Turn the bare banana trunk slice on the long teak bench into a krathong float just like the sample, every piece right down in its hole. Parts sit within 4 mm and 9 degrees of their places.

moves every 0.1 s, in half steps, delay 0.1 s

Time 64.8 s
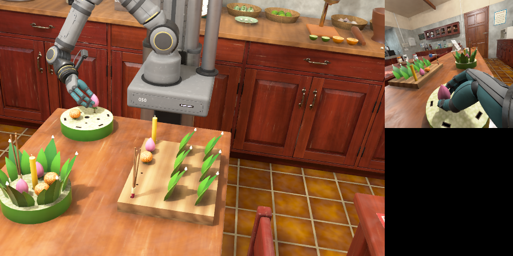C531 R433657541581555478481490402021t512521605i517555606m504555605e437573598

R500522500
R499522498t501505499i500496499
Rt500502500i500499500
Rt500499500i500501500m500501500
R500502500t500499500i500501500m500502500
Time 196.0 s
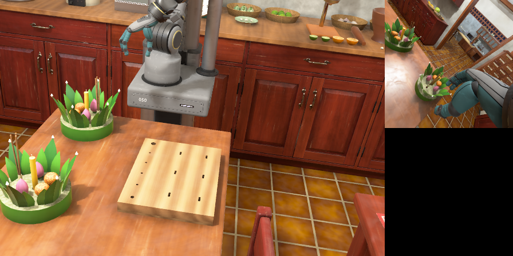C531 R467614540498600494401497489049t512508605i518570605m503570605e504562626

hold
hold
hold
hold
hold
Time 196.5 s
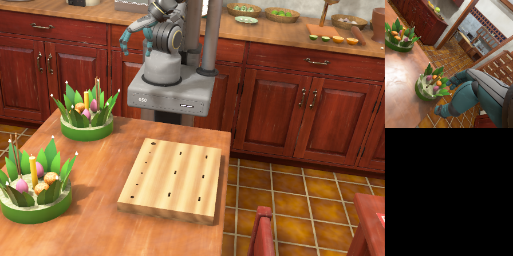C531 R467614540498600494401497489049t512508605i518570605m503570605e504562626

done
